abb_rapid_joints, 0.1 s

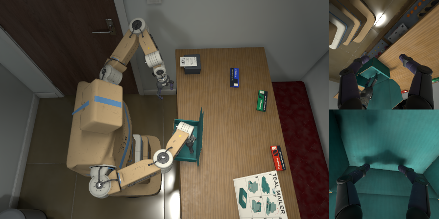R joints 86 -17 -101 47 -73 -9 64, 470 2 30, 23 1 -97, 0 100 1, 67, tips 0 -42 146, 0 42 147. L joints 123 58 -110 137 -73 9 34, 318 291 167, 15 -14 -98, 71 71 0, 72, tips 0 45 146, 0 -44 147. Torso joints 465. Base. Camera 333 -390 1501, -2 39 -92, 100 -1 -3
T_ROB_R: MoveAbsJ [86.2,-16.8,-101.0,46.6,-73.2,-9.2,64.0], vmax, fine, tool0;
T_ROB_R: g_MoveTo 67.2;
T_ROB_R: Set_thumb [0.0,-42.2,146.0];
T_ROB_R: Set_index [0.0,41.6,146.5];
T_ROB_L: MoveAbsJ [123.1,58.4,-109.9,137.4,-73.0,9.1,34.4], vmax, fine, tool0;
T_ROB_L: g_MoveTo 72.1;
T_ROB_L: Set_thumb [0.0,44.7,146.0];
T_ROB_L: Set_index [0.0,-44.0,146.8];
Set_torso [464.5];
Set_base [0.0,0.0,0.0];

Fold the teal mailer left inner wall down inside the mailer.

T_ROB_R: g_MoveTo 67.0;
T_ROB_R: Set_thumb [0.0,-42.6,146.0];
T_ROB_R: Set_index [0.0,41.4,146.5];
T_ROB_L: g_MoveTo 72.3;
T_ROB_L: Set_thumb [0.0,45.0,146.0];
T_ROB_L: Set_index [0.0,-44.4,146.8];
Set_base [2.7,0.0,0.0];
